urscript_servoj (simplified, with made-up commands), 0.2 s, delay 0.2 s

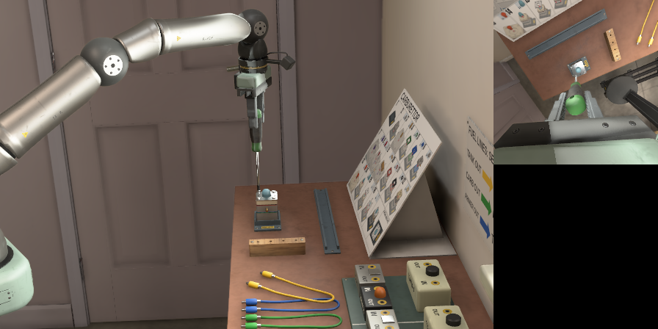R joints 2 54 -1 39 1 87 -127, 732 -25 257, 0 0 -100, -82 -57 0, 34. Torso joints 579. Base. Camera -308 -1557 845, 51 78 -35, 82 -56 -5
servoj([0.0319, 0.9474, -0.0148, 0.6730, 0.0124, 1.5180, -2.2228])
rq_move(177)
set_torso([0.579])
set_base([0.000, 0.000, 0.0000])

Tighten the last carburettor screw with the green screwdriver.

servoj([-0.0076, 0.9439, -0.1343, 0.6927, 0.1126, 1.5149, -1.4078])
rq_move(189)
